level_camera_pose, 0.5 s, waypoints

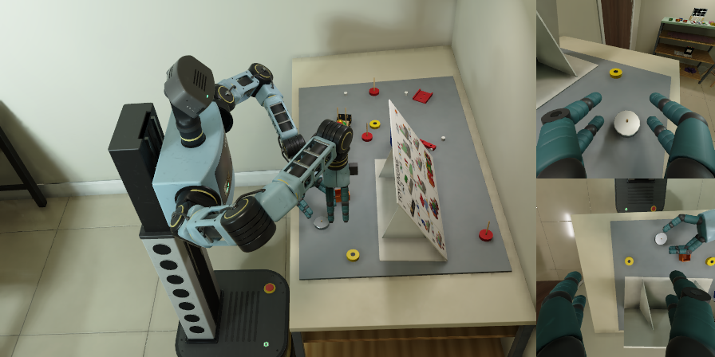R 40 1138 985, 0 100 0, 6 0 100, 112, tips 19 -66 131, 19 66 131, -19 66 131, -19 -66 131. L -9 1364 1144, 30 43 -85, -94 -4 -35, 62, tips 19 39 131, 19 -39 131, -19 -39 131, -19 39 131. Base. Camera 2213, -9 72 68, 99 13 0
R510784496500600500506500600112t500500500i500500500m500500500r500500500 L498841536530543415406496465062t500500500i500500500m500500500r500500500 B500500500

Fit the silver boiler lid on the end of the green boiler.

L498841532539534414409500459062t500501500m500499500r500501500
